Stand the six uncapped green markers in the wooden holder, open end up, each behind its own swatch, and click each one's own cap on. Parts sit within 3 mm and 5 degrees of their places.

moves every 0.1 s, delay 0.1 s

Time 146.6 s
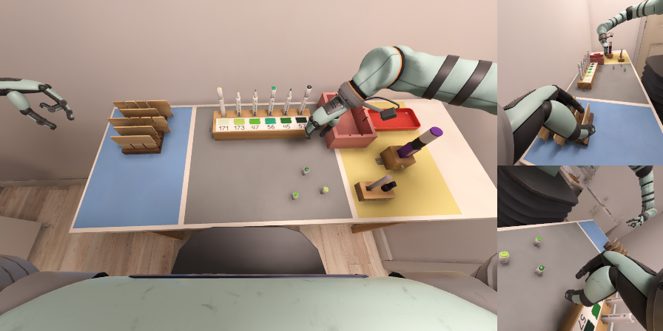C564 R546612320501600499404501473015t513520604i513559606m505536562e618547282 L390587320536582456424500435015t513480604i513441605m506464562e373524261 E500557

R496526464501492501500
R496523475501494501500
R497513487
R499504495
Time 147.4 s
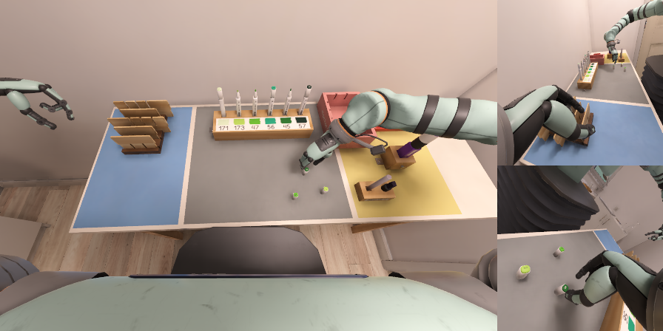C564 R543623309500600500405500467015t513520604i513559606m505536562e620552280 L390587320536582457424500435015t513480604i513441605m506464562e373524261 E500557

R500519499500512500500
R500516499500511500500t500503500i500497500
R500511499500508500500t500505500i500494500
R501506499500505500500
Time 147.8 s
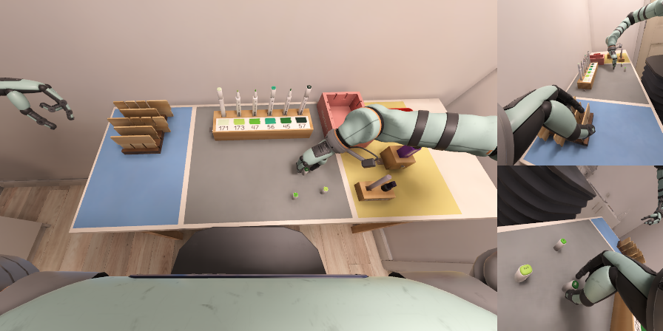C564 R543631309500600499402500483012t513522604i513557606m505536562e620556278 L390587320536582457424500435015t513480604i513441605m506464562e373524261 E500557

R501502500t499504500i500494500
Rt499504500i500494500
Rt499504500i500494500
Rt500505500i500495500
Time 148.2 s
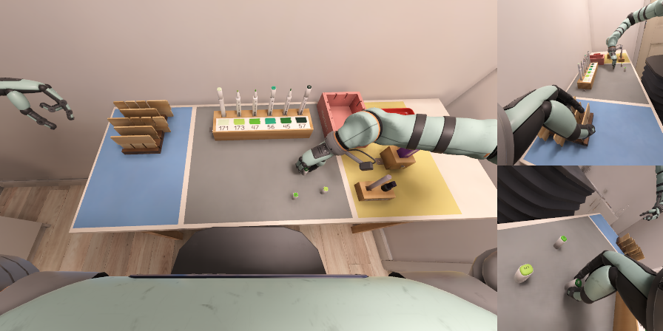C564 R543632309500600499401500484005t512526605i513551606m505536562e620557278 L390587320536582457424500435015t513480604i513441605m506464562e373524261 E500557

Rt501503499i501495498
Rt501507497i501491496m500500498
R501498499t501511496i502488495m500500497
R501493499i502490496
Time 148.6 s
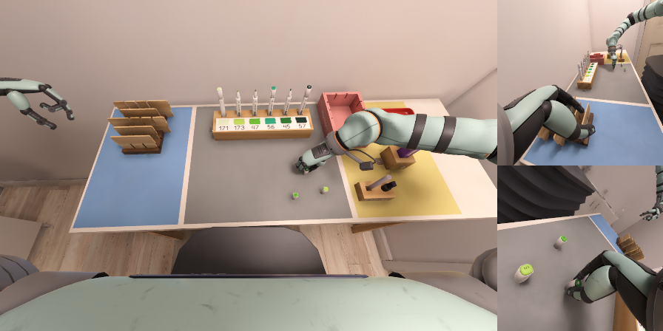C564 R543631309500600499401500484004t513526604i513548605m505536561e620557278 L390587320536582456424500435015t513480604i513441605m506464562e373524261 E500557

R501486499t501512497m500500497
R500477499
R500470500m500500497
R498469506499500501500
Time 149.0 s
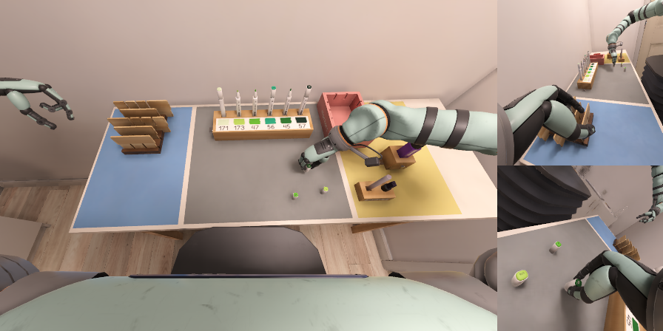C564 R543623309501600500401500484003t513527604i514549605m505537558e622552277 L390587320536582456424500435015t513480604i513441605m506464562e373524261 E500557

R495470514498500502500
R493468522498500503500m501500498
R491466529497501503500
R490466532497501503500
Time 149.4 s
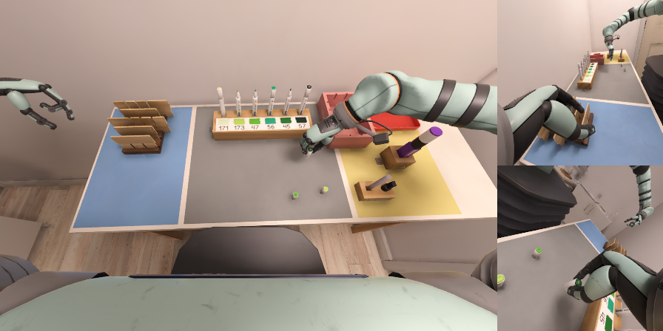C564 R540609318497600496401496485003t513527604i514549605m506537555e619548282 L390587320536582456424499435015t513480604i513441605m506464562e373524261 E500557

R490467534498501502500m500500498
R490469536499502501500
R490470536500503501500
R490472537501503500500
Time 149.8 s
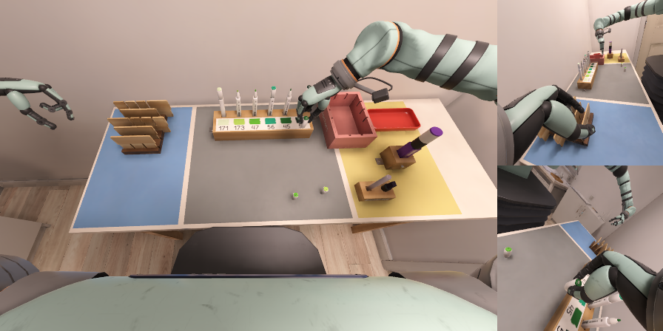C564 R535595334494600493401494488003t513527604i514549605m506537554e611545291 L390587320536582456424499435015t513480604i513441605m506464562e373524261 E500557

R491475539502504499500m500501499
R492478542503505498500
R492483541504506497500
R494495533504505496500
